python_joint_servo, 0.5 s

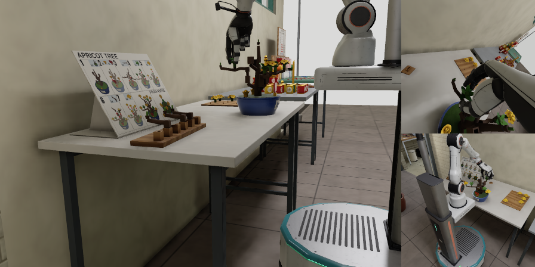R joints -14 4 125 -64 60 90, 539 -4 977, 0 0 -100, 50 -87 0, 44, tips 22 33 176, 34 99 178, 8 99 178, -14 61 80, -31 60 73. Torso joints 526. Base. Camera 70 1471 945, 39 -90 -19, -92 -39 -2
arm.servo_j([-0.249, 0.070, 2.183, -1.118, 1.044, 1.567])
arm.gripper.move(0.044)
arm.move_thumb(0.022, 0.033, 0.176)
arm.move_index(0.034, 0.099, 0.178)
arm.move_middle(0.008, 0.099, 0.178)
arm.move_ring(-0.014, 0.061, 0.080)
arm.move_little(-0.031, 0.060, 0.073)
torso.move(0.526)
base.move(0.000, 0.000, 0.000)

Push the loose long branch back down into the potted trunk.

arm.servo_j([-0.251, 0.010, 2.255, -1.153, 0.977, 1.670])
arm.gripper.move(0.030)
arm.move_thumb(0.024, 0.055, 0.171)
arm.move_index(0.033, 0.088, 0.176)
arm.move_middle(0.008, 0.089, 0.174)
arm.move_ring(-0.014, 0.062, 0.079)
arm.move_little(-0.030, 0.059, 0.073)
